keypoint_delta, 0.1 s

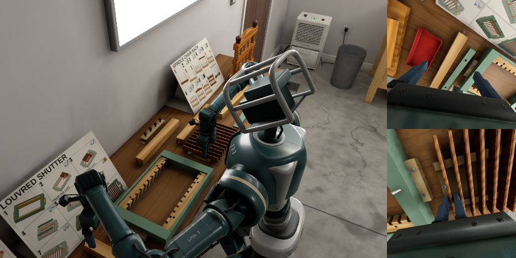R 80 1033 1112, 0 100 0, 46 0 89, 14. L -269 889 604, 0 100 0, 21 0 98, 110. Base. Camera 1075, 2 63 78, 100 -3 0

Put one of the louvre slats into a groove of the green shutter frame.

R500500500506500511495500489 L500500500 B500500500
